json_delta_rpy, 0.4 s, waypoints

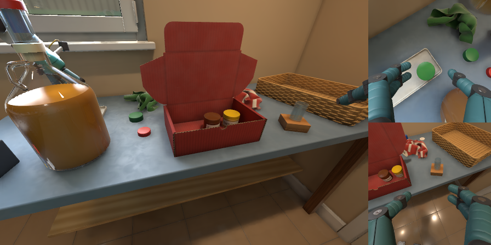R 483 -254 192, 72 10 -69, 14 -99 1, 74, tips 0 -46 146, 12 45 147, -12 45 147. L 597 474 116, 45 -12 -88, -21 -98 2, 73, tips 0 45 145, 12 -45 146, -12 -45 146. Base. Head 12 32. Camera 196 19 287, 83 17 -53, 21 -98 0

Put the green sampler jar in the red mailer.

{"right": {"position": {"x": -0.2, "y": 0.2, "z": 0.1}, "grip": 0.59, "thumb": {"thumb_x": 0.0, "thumb_y": -0.5, "thumb_z": 0.3}, "index": {"index_x": 0.0, "index_y": 0.0, "index_z": 0.1}, "middle": {"middle_x": 0.0, "middle_y": -0.1, "middle_z": 0.1}}, "left": {"position": {"x": -8.3, "y": 14.6, "z": -17.6}, "rotation": {"roll": 1.1, "pitch": -0.6, "yaw": -0.2}, "thumb": {"thumb_x": 0.0, "thumb_y": -0.2, "thumb_z": 0.0}, "index": {"index_x": 0.0, "index_y": 0.2, "index_z": 0.0}, "middle": {"middle_x": 0.0, "middle_y": -0.3, "middle_z": 0.0}}, "base": {"forward": 0.0, "left": -0.2, "turn_left": 0.0}}
